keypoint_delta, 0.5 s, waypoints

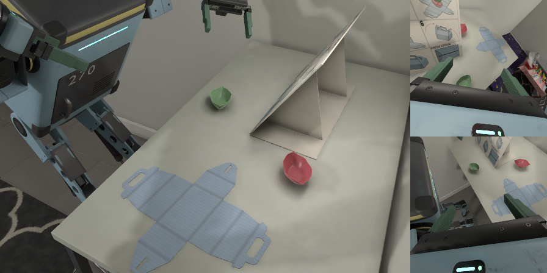R -261 294 595, 55 67 50, 67 0 -74, 110. L 63 383 913, 6 55 -84, -94 -25 -23, 110. Base. Camera 1443, 0 64 77, 100 0 0

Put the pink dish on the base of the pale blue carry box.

R501500500 L501500500 B509516627
